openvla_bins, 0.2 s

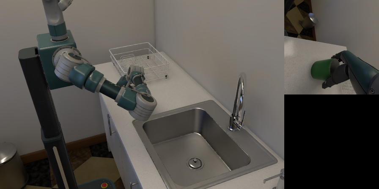R -85 -17 1583, 23 56 79, -87 -24 43, 87, tips 15 -2 126, 21 99 126, 4 101 125, -13 102 121, -28 101 104. Camera 1818, -6 -84 -54

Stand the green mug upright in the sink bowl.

128 128 128 128 128 128 158 128 141 128 128 121 129 128 124 128 128 125 128 128 126 129
